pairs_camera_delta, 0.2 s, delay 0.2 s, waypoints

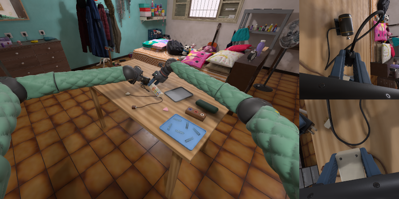R 16 -109 940, -62 55 56, 68 1 73, 44. L -71 -163 926, 26 -6 96, 61 -76 -22, 17. Camera 566, 0 -81 -58

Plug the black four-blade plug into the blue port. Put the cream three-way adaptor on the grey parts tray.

R: position x=+17 y=-32 z=+32 rotation rx=-4.9 ry=+11.3 rz=+12.1 grip=-10 | L: position x=+30 y=-2 z=-5 rotation rx=+12.6 ry=+0.2 rz=-1.0 grip=-17
